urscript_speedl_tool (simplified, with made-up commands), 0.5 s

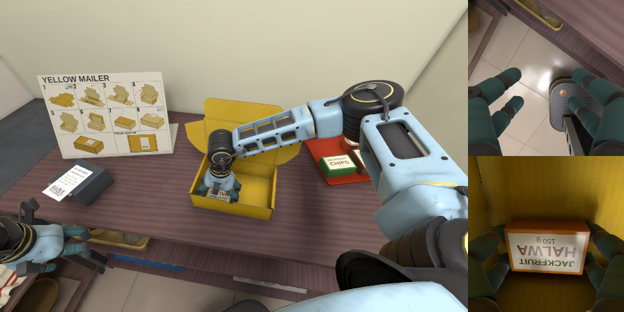R -47 548 330, -8 100 2, 98 8 -20, 78, tips 18 -46 131, 19 48 131, -19 48 131, -19 -46 131. L -375 474 139, -9 98 19, 91 0 41, 53, tips 19 35 131, 19 -34 131, -19 -34 131, -19 34 131. Base. Camera 574, 0 74 67, 100 0 0

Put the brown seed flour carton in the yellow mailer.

right: speedl(in_tool([0.000, 0.000, 0.000, 0.00, 0.00, 0.00]), a=5)
right: rq_move(49)
right: set_thumb([0.000, -0.013, 0.000])
right: set_index([0.000, 0.011, 0.000])
right: set_middle([0.000, 0.010, 0.000])
right: set_ring([0.000, -0.015, 0.000])
left: speedl(in_tool([0.000, 0.000, 0.000, 0.00, 0.00, 0.00]), a=5)
left: rq_move(134)
left: set_thumb([0.000, 0.000, 0.000])
left: set_index([0.000, 0.000, 0.000])
left: set_middle([0.000, 0.000, 0.000])
left: set_ring([0.000, 0.000, 0.000])
set_base([0.000, 0.000, 0.000])
